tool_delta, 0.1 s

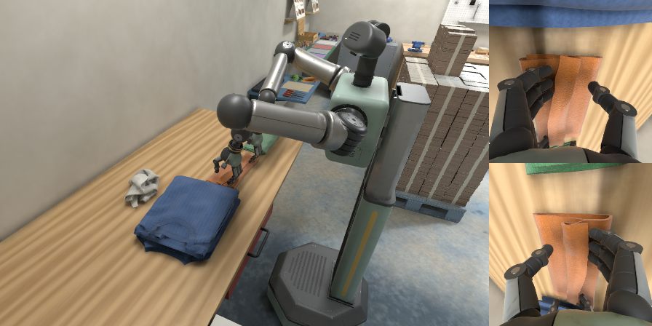R 32 728 1169, -28 95 13, 87 31 -38, 57, tips 0 -38 145, 23 37 147, 0 37 147, -23 36 147. L -63 730 1001, -28 95 13, -87 -31 39, 57, tips 0 38 145, 23 -36 146, 0 -37 146, -23 -36 147. Base. Camera 1635, 2 55 83, 100 -3 0

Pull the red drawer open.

R501486506500500500501t500500500i500500500m500500500r500500500 L499512505500500500501t500500500i500500500m500500500r500500500 B500500500
